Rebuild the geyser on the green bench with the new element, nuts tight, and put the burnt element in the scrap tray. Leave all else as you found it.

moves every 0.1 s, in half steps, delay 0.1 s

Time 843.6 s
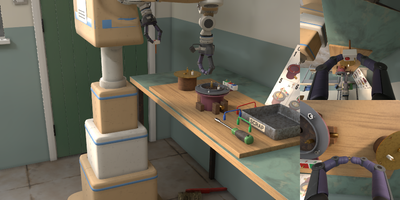C520 R562613655500600499460501591004t500488630i500509631e556521608 L505590752529588462580500560031t500524646i500477646e435518798

R501588502
R500582496
R499574494
R500554496501500497500
R500534496
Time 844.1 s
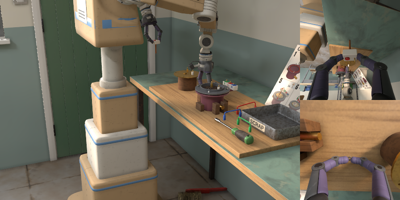C520 R562634659500600500463500593004t500488630i500509631e552535615 L505590752529588462580500560031t500524646i500477646e435518798

R500514496
hold
hold
hold
hold
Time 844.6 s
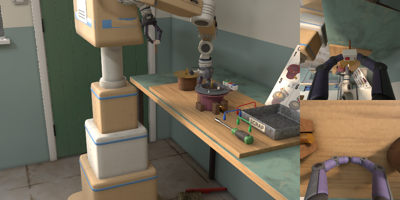C520 R562639658500600500463500593004t500488630i500509631e551538616 L505590752529588462580500560031t500524646i500477646e435518798

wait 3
Rt500503498i500496498
R498498496t500501500i500499500
Rt500498500i500502500
Rt500495500i500505500
R498496496t500493500i500508500
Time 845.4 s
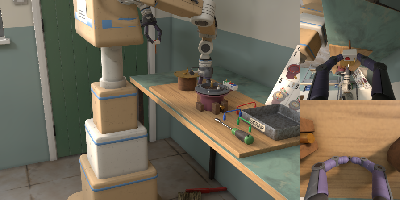C520 R562639658501600500463500593005t500488631i500510631e551538615 L505590752529588462580500560031t500524646i500477646e435518798

Rt500496500
hold
hold
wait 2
R498484496
R498460496
